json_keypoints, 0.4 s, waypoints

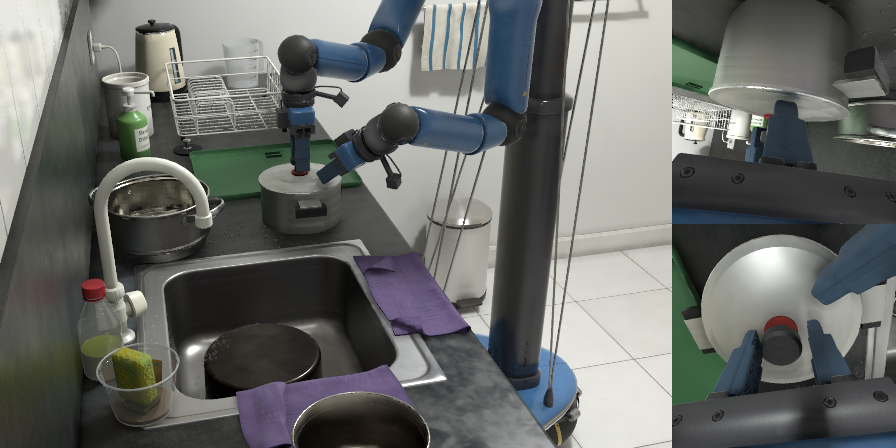R 503 171 1032, 0 0 -100, 3 100 0, 46. L 462 221 1015, 50 -59 -63, 76 65 1, 0. Base. Camera 806 1721 1630, -21 -88 -43, -97 24 -1
{"right": {"points": [503.3, 171.4, 1151.9, 502.4, 137.8, 1032.0, 504.2, 204.0, 1031.7]}, "left": {"points": [402.0, 291.4, 1090.9, 470.0, 227.3, 1015.0, 454.7, 214.4, 1014.8]}, "base": [0.0, 0.0, 0.000]}

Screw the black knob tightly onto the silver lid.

{"right": {"points": [505.6, 170.7, 1151.8, 531.3, 150.5, 1031.7, 478.8, 190.8, 1031.9]}, "left": {"points": [405.2, 290.8, 1084.2, 471.9, 227.0, 1006.8, 456.5, 213.9, 1007.0]}, "base": [0.1, 0.2, 0.000]}
